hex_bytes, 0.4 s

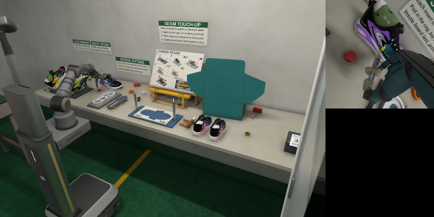R -615 842 2010, -5 100 -8, 51 9 86, 34, tips 13 6 104, 13 69 105, 6 36 60. Base. Camera 922, -3 48 87, 100 7 0

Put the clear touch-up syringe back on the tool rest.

7FF80F7FB800800800C22800800800800800800800800800800800800
